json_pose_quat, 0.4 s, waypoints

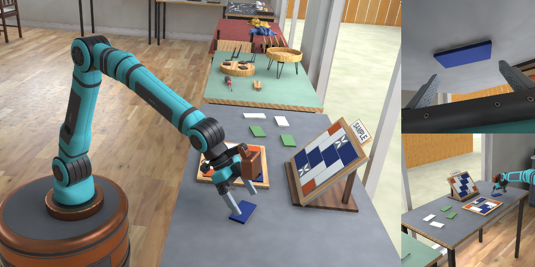R 786 -503 45, 57 -26 -78, 42 91 0, 110. Camera 684 -1448 710, -4 90 -44, 100 7 6
{"arm": {"position": [0.786, -0.503, 0.045], "rotation": [0.324, 0.202, 0.922, -0.071], "gripper": 0.110}}

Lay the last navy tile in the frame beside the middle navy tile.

{"arm": {"position": [0.786, -0.504, 0.020], "rotation": [0.325, 0.198, 0.922, -0.070]}}
